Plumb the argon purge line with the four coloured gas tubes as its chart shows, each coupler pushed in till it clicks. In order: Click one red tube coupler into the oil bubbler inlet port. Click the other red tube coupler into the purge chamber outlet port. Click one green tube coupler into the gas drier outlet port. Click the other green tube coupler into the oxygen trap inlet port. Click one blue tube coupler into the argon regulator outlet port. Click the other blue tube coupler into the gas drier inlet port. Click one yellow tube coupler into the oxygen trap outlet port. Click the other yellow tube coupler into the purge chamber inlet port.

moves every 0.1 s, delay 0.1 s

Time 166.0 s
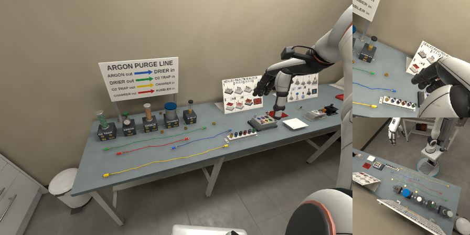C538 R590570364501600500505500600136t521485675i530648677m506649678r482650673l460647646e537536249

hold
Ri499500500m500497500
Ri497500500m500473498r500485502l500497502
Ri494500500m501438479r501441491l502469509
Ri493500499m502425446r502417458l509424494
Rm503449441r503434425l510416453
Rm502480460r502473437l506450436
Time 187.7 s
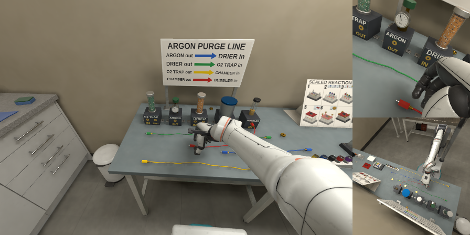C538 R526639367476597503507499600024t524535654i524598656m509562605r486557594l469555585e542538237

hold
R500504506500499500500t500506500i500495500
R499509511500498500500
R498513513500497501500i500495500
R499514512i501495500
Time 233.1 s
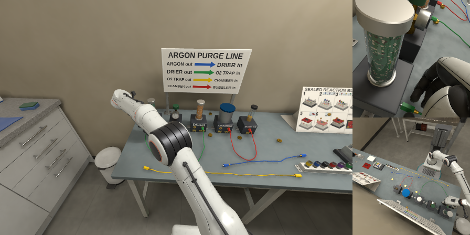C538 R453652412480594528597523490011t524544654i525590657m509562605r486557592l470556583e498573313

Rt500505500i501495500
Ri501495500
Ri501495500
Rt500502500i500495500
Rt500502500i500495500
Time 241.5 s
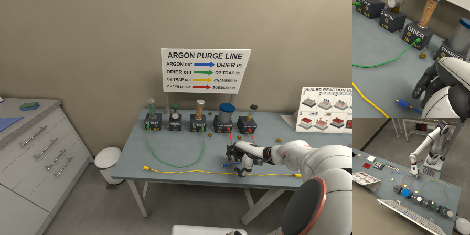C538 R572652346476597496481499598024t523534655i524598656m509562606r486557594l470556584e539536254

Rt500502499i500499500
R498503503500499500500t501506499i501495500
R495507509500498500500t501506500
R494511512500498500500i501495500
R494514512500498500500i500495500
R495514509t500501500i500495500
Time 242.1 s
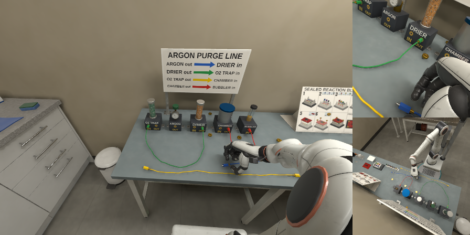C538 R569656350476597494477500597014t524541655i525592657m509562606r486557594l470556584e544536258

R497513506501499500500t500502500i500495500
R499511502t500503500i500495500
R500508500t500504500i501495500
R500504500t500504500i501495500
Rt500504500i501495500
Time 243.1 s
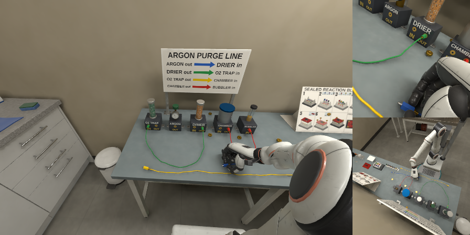C538 R569662352476597495476499597001t524549655i526580657m509561605r486557594l470556584e547536262

Rt500505497i501494497m500500497r500501497l500500498
Ri501495498m500500497r500501497l500500497
Rt500504499m500500497r500500498
Rt501505499r500500498
Ri501495498m500500498l501501498
Rt501506498m500500498r500501498
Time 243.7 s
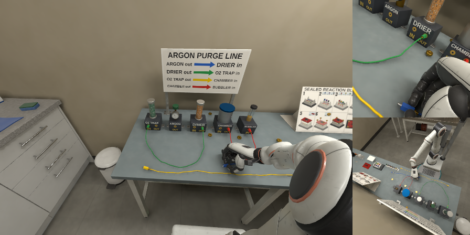C538 R569662352476597495476499597000t524550654i526578656m509562601r486557590l470556581e547536262

R499497500
R499493500499501501500t501507497i501493497m500501498r500500498l500500499
R499489500496503500500t501508497i501492496l500500499
R498488501494505500500
R497487502492507499500t501510496i502491495m500500499r500501499l500500499
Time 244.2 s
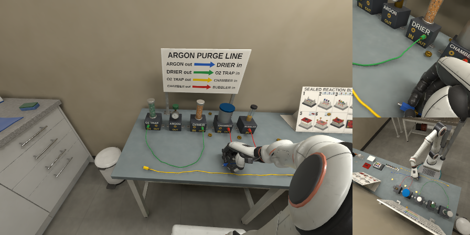C538 R568658352476597492480503598000t525550655i526577657m509563598r486558587l470557579e544536259

R496487502490509499500
R494487503488511499500
R492488505488513499500t501511495i501489494m500500498r499500498l501501499
R488490507490515500500
R484491509492516500500t501512494i502488493m500500498r500501498l500501498
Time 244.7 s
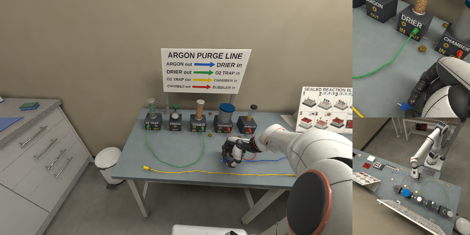C538 R565652353474594479500522598000t524550655i526577657m509563596r486559585l470557578e542536256

R480493511493517500500
R476495513495518500500t502513494i503487493m500500499
R474496514497518501500
R473497514498518501500t501515493i502486492m500500499r499500499l501500499
R473498514499518501500
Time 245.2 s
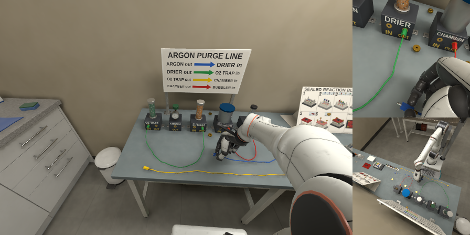C538 R552649360465591479531532590000t525551655i528577657m509563594r486559584l469558576e541536253

R472498514499519501500t502516492i502485491m500500498r500501498
R473497514499519501500
R473497514499518501500
R473498514499518501500t503518491i504483490m500501499r500500499l500501499
R472498513499518501500
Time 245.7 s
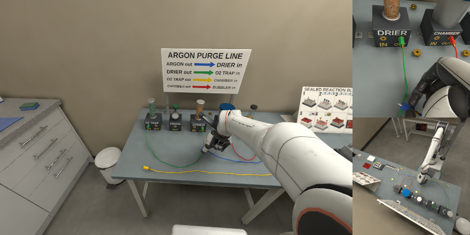C538 R537648368459591490559534573000t524551655i526577657m509563592r486560582l470558575e543536254

R472498514499518502500
R472498514499518502500t503519490i504482489m500500499r499501498l500500499
R472498514499519502500
R472497514499519502500t503520490i504481488m500500498
R472498514500518501500
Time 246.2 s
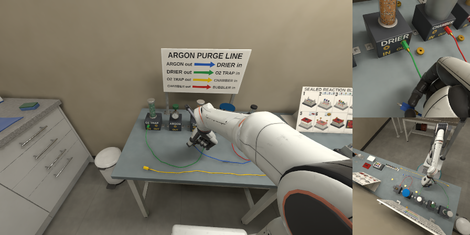C538 R521647376455589504579537548000t524551655i526577657m510563591r485561580l469559573e542536262

R473498513500517499500
R474499512501517497500
R476500511502516494500
R478501510502514491500
R479501510502513488500
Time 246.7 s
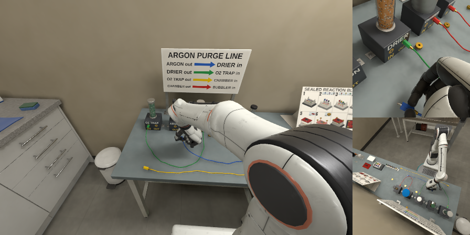C538 R507646384465592519593531521000t525551655i527577657m510563589r485561580l469559573e535538274

R481502509502512487500
R483503508502511487500
R487503507501509488500
R489503505500507490500
R493502504500505492500
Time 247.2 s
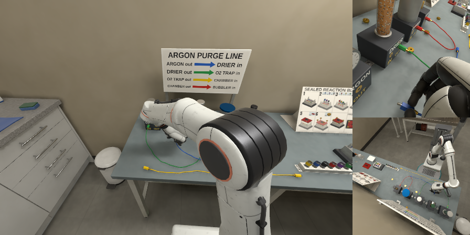C538 R499648389494596526600506500000t525551655i527577657m510563589r485561580l469559573e522544288

R496501502500504494500
R499500501
R500500500t503518491i503483489m500501499r500501498l501501499
R501499499500500500500t502513493i502487492m500501498l500501498
Rt501509496i501490495r500501498
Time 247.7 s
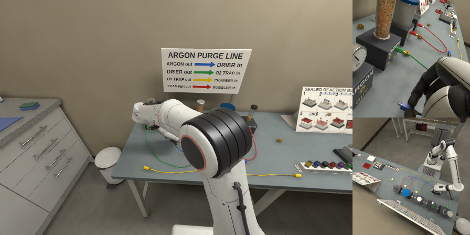C538 R498648390501596527600500497000t525551655i526577657m510564588r486561579l468560572e518546292

hold
Rm500500501
Rl501500501
R501501505500501500500
R501503514499502500500
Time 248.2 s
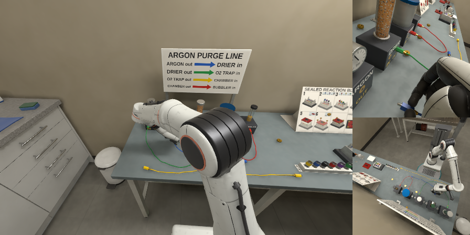C538 R498648391501596527600500496000t524550655i526577657m510564589r486562578l468560572e518547293

R502504523499503500500
R502504527499504500500t502510495i502490494r500500501
R502504526500504501500t502512494i502488493
R501504523500502501500t502514493i503486492
R502502518500501500500t502516492i503485491
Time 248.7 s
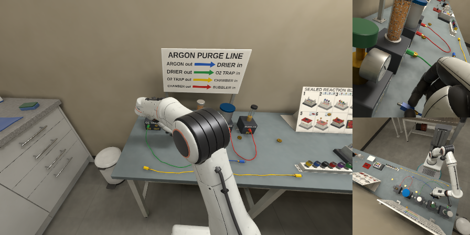C538 R498651404502597524599500490000t525551655i526577657m510564589r486561579l468560572e514555304

R502500513t503518491i504483489
R501499509t503520490i504481488
R501498507
R501498506t502516492i503485491r500500499l501500499
R502498505t502511495i502489494m500500498r500501498l500500499
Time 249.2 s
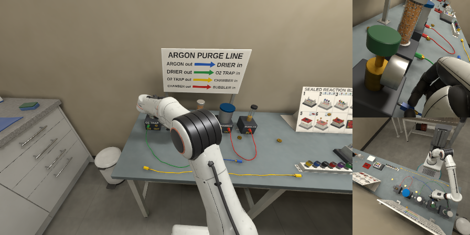C538 R498651409503597524599500489000t525551655i526577657m510564589r486561579l469560572e513558308

R502498505t502510495i502490494m500500499
R501499506501500500500t502512494i502488493r499500500l501500500
R501499508t503514493i503486491m500500501
R501499509t503516492i503484490
R502498510t504518491i504482489
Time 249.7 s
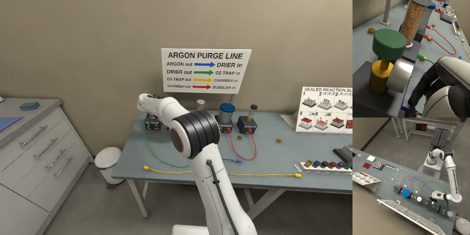C538 R499651412503597524599500489000t522551655i530578658m510564588r485561579l469560571e512560310

R501498510t506519490i501479486
R499497508t505519490i498480487
Rt507519490
hold
hold
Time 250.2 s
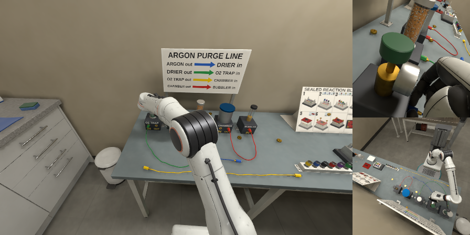C538 R499651414503597525599500489000t520552654i527578658m510564588r485561579l469560572e512561311

R500499502t504513494i502486492
R500499501t501503499i500496499l500500501
R500499500t500499500i500501500l500500501
R500499499t501498500l501500500
R500498495t500498500i500502500l501500499
R501495488500501501500t500497500i500502500
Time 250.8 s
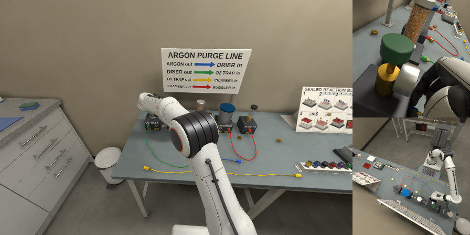C538 R499651413503597525599500489001t520550654i526580658m510564588r485561579l468560572e512560310

R503490480500504500500t501494500i499509499m500499504r500499502l500499502
R506486474500507500500t502489500i499513498m500497510r501495505l501497507
R510483472500511500500t502486501i498515499m500497510r500499507l501498505
R515481472500516500500t502490500m499499510r500499505l501499505
R522483475500518500500t501496500m499500507r500499509l500501504
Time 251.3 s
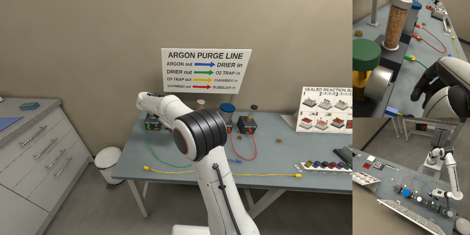C538 R502645402505597525597501477021t522536655i524596657m509561599r486559585l469557577e516553303

R528489477499519499500t501500500l501500502
R535495479499520499500m500501502r500499504l501500502
R538498482499520500500r500500502l500500502
R540500483499519500500m500500501l500500502
R541500483499519499500l500499502
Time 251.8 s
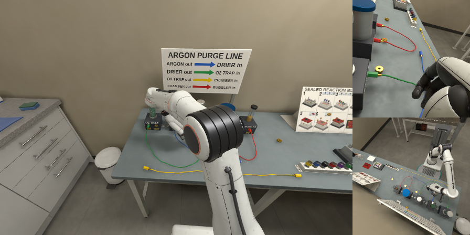C538 R521641390514597522581501442024t523535655i524599657m509562605r486557594l469558582e523550301

R541501482499519499500l501499501
R541500483499520500500l501499501
R541501483499520500500l501499501
R541500483500519499500
R541500482500519499500
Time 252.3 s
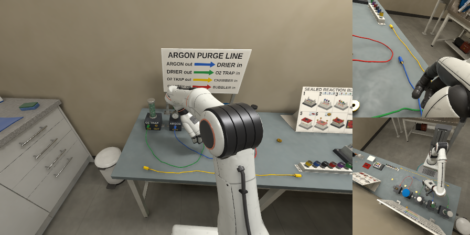C538 R541642382520597516559501419024t523535655i524599657m509562605r486557594l470556584e531548301

R540500483499519500500
R541501484499519500500
R541501484499519500500
R540501483499519499500
R540502483500519499500
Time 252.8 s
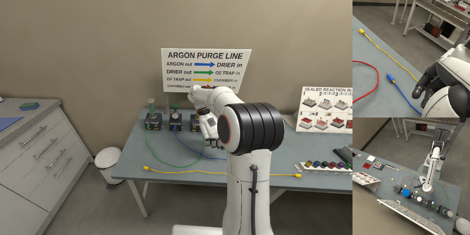C538 R563642373524597508527501404024t523535655i524599657m509562605r486557594l470556584e541548302

R537506484500518499500
R533510485499517500500
R527514487499515500500
R521515489500513500500
R514513492500509499500
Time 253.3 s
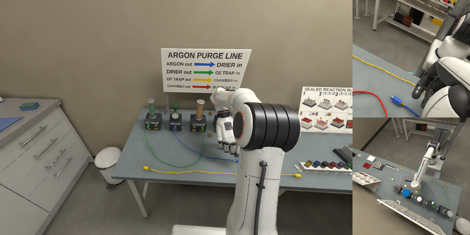C538 R580648366525597499495500400024t523535655i524599657m509562605r486557594l470556584e549550305

R509510494500506500500
R504505496
hold
hold
hold
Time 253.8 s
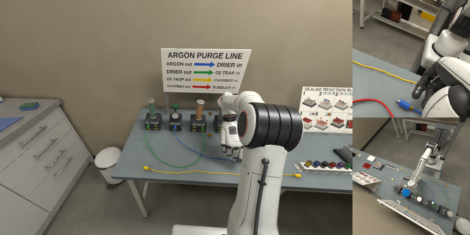C538 R584652364525597497488500401024t523535655i524599657m509562605r486557594l470556584e551550305

hold
hold
R499499499
hold
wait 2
R501504494t501506500i501494500
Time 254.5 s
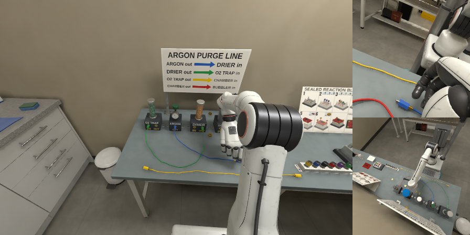C538 R583652364525597497488500401024t523535655i524599657m509562605r486557594l470556584e551550305

R501508489
R502512486i501494500
R501513487500499500500i500494500
R501513490t500501500i500494500
R500511494t500502500i500494500
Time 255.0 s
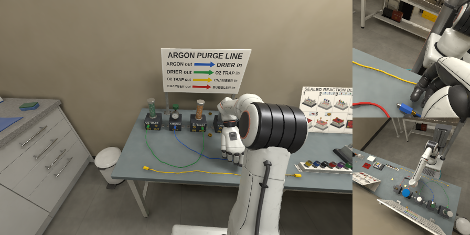C538 R584658358525597498489500401013t524541655i525589657m509561605r486557594l470556584e551549304

R500510497t500503500i501494500
R500507499t500504500i501494500
R500503500t500504500i501494499
R500500499t500504500i500494499
Rt500504500i500494500
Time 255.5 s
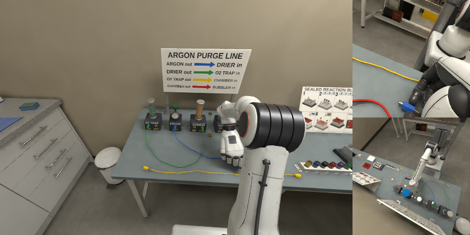C538 R584662358525597497489500401003t524546655i526581657m509561605r486557594l470556584e551550305

Rt500504500i500495500
Rt501503498i501496498
Rt501505498i501495497m500501498r500501498l500500499
Rm500501497r500501497l500500498
Rm500500497r500501497
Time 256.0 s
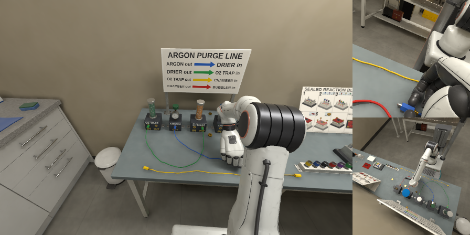C538 R584661358525597497489500401000t525549654i526577656m509562603r486558592l469556583e551550305

Rm500500498r500500498l501500498
Rr500500498
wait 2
R500495499
R499490500500498500500
R498485501500495499500
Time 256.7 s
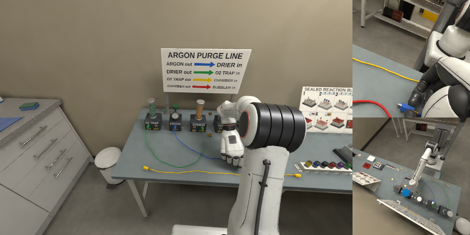C538 R584660358525597497489500401000t525549655i526577657m509562601r486558590l470556581e551549304

R496483501500491499500
R493483502500487500500
R491484503500485500500
R487487506499483500500
R483490508499482499500
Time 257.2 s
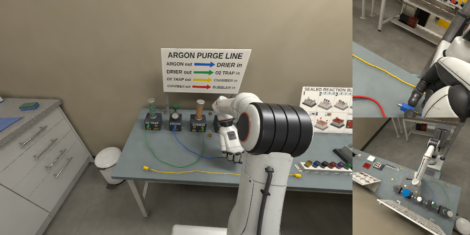C538 R580652360525597503511500401000t525549655i526577657m509562601r486558590l470556581e546545298

R481493510499481499500
R479495511499481499500
R478496511499481499500
R478497511499481499500
R478497511499481500500
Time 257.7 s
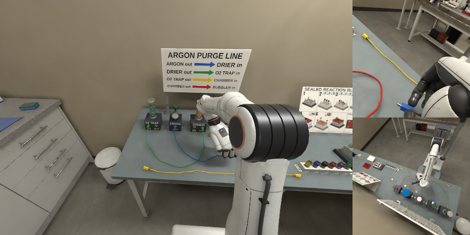C538 R569649366524596510546498411000t525549655i526577657m509562601r486558590l470556581e539544294

R478497511499481500500
R478497512499481500500
R478497512499481499500
R478497512500481499500
R478497512500481499500
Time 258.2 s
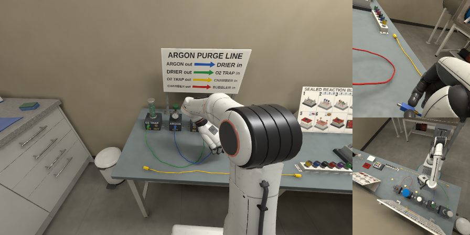C538 R557648373521596515574494433000t525549655i526577657m509562601r486558590l470556581e535543291

R478497511500481500500
R478497512500481500500
R478498512500481499500
R477499513500480499500
R476500513500481499500
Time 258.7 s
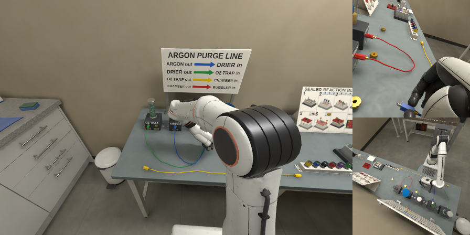C538 R542647381516596522594491467000t525549655i526577657m509562601r486558590l470556581e531542287

R477501513500482499500
R480503511500485499500
R483503509501487500500
R488502506501491500500
R492500504501494500500
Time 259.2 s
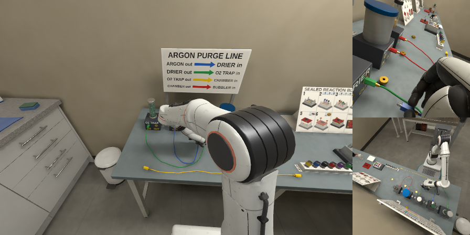C538 R532648387512596525599489492000t525549655i526577657m509562601r486558590l470556581e529542286

R496500503
R499500500500499501500
R501499499500499501500
hold
R501499499
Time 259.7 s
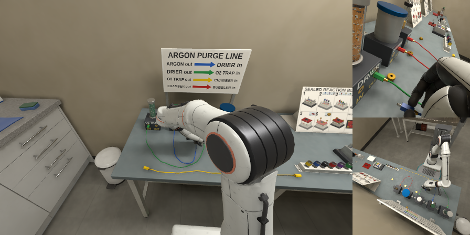C538 R530648388511596526599490496000t525549655i526577657m509562601r486558590l470556581e529542286

Ri501496498m500500499
R501499500
R501499501t500504498m500500499r500501499l500500499
R501499502t500505498i500495498m500500498r500501497l500501498
Rt500506498i500494498m500500496r500501496l500501497
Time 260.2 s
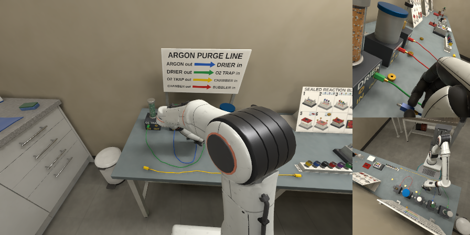C538 R530648389511596526599490496000t525549655i527577657m509562600r486558589l470556580e529542287

R501499501i501493497m500500496r500501496l501501497
Rt501507497m500500496r500501496l501501497
Rt500506498i501494497m500500496r499501496l500501497
Rt500505498i501495497m500500496l500501497
Rm500501499r500501499l500500499
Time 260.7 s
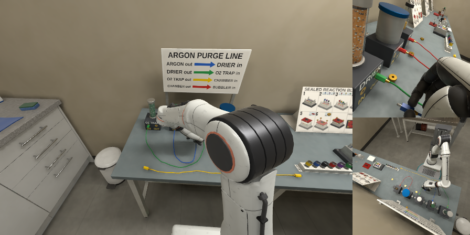C538 R530648389511596526599490496000t524549655i526577657m509562593r486559582l469558575e529542287

Rt501510496i502490495m500500501r500500501l501499501
R501500501t501511495i502490494m500500502r500500502l501499502
R501500502t501512495i502489494m500500502
R501499502i502488493
Rt501513495
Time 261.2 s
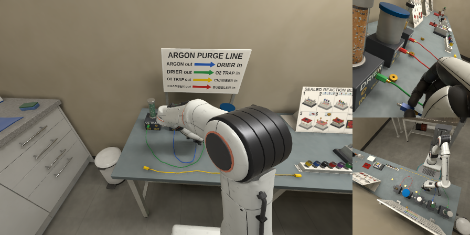C538 R530648390511596526599490496000t525550655i526577657m509563594r486559584l470557576e529542287

R501499500t501513494i503487492m500500499r500500499l500500499
Rt501510495i502489494m500501497r500501497l500501498
R501499500m500501496l500501497
R501499501r500501497l500501498
Rt501510496m500500498
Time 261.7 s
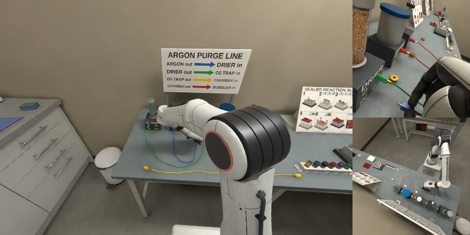C538 R530648391511596526599490496000t525550655i526577657m509564591r486560581l469558574e529542288

hold
R500499500
hold
hold
hold
R501501506500502500500
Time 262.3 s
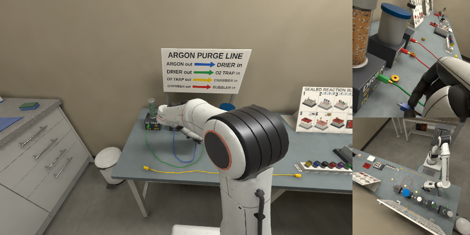C538 R530648391511596526599490496000t525550655i526577657m509563589r486560580l469559573e528543288

R501503514500503500500
R501505521499504500500
R501505523500504500500t501512495i503487493r499501499l501501499
R502504521500503500500t501514493i503485491
R502503518500502500500t502516492i503484490
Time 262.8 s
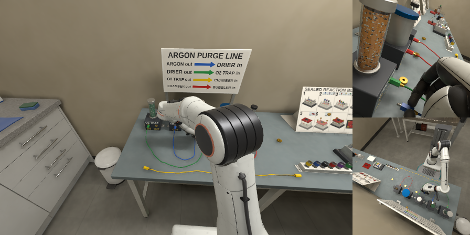C538 R531651402513596524599489489000t525550655i526577657m509563589r485561580l469560572e525548299

R501501514501501500500t502518491i503482488
R501500510t502520490i504480487
R501499507t502521489
R501498506t502517492i503483489m500501499r500501499
R501498506t501512494i502487492m500501498r500501498l500500499
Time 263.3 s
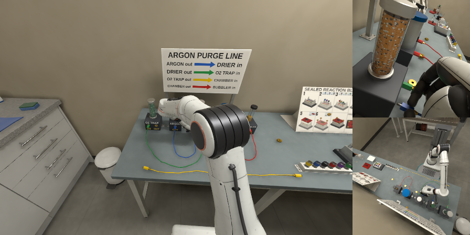C538 R531651407513596524599489489000t525550655i527577657m509564589r485561579l469560572e524551304

R502498505t501510496i502489494
R501498505
R501498507t501512494i502487492m500500501r500500501l501500501
R501498508t502514494i502485491
R501498509t503516492i502483489
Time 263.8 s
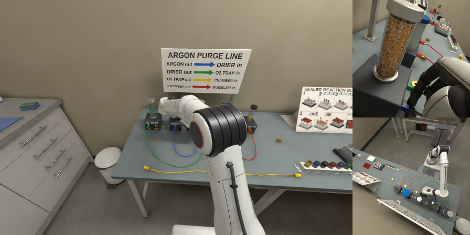C538 R531652410513596524599489488000t522551655i533577659m509564589r486562579l469560572e524553306

R500498510t505517492i500481487
R499497510t507519490i498479485
Rt509520490
hold
hold
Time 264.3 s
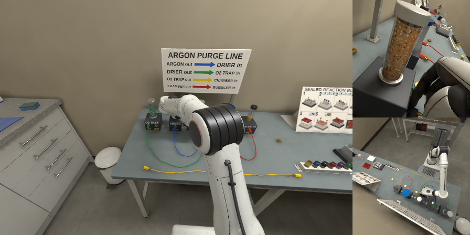C538 R531651412513596524599489489000t520551655i526577658m509564589r486562579l469560572e523554307

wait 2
R500499501t505510496i502489494
R500499500t500501500i500499500
Rt500499500i500501500
Rt500498500i500501500
R500498495t500497500i500502500
R500496488500500501500t500497500i500502500
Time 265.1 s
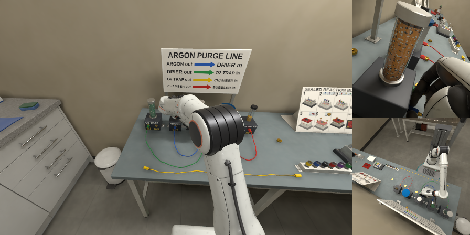C538 R531651412513596524599489489002t520549655i526580658m509564589r486562579l469560572e524553306

R497491480500497502500t502492500i499511499m500498506r500497504l501498504
R494486475500494503500t502488500i498515498m500497510r500498504l500498504
R489481472500490505500t502487500i498515499m500497511r500497509l501497507
R485480472500486506500t502492500i499509499m499500509r500499506l500499505
R479483471500484505500t502498500m499501506l500500504
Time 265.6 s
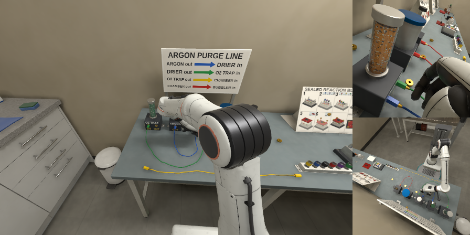C538 R525644399503596526600496504024t522534655i524598657m509561601r486558588l469556579e529543290

R475488469500483504500t501501500i500501500r500500503l501500502
R471494468499482503500m500500502r500500503l501500502
R469497469499481501500r500500503l501500502
R468500469499482500500r500500503l500500502
R468501469499482501500r500499502
